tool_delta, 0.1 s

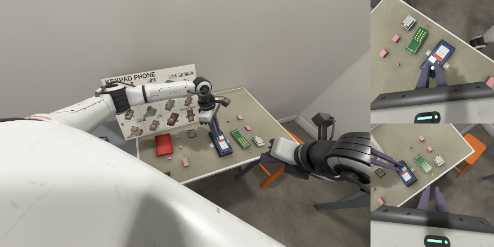R 288 416 170, 9 92 37, 89 10 -44, 16. L 157 511 340, 37 91 -19, -46 0 -89, 17. Base. Head 28 52. Camera 558, 0 79 62, 100 0 0

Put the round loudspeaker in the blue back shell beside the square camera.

R500500500 L500500500500500500515 B500500500
